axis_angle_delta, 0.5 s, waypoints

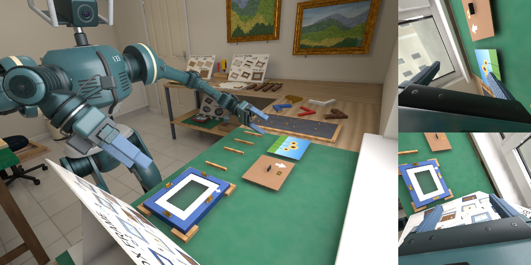R 522 -186 283, 47 41 -78, 88 -22 42, 110. L 538 406 136, 93 -8 -36, -27 52 -81, 110. Base. Camera 853 -366 496, -60 68 -42, 78 62 -9

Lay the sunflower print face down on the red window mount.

right position: 0.0 0.0 0.0; rotation: -0.71 -0.43 0.56 0.2
left position: -1.1 6.2 -2.8; rotation: -0.88 -0.31 0.36 33.6
base: 0.0 0.0 0.0
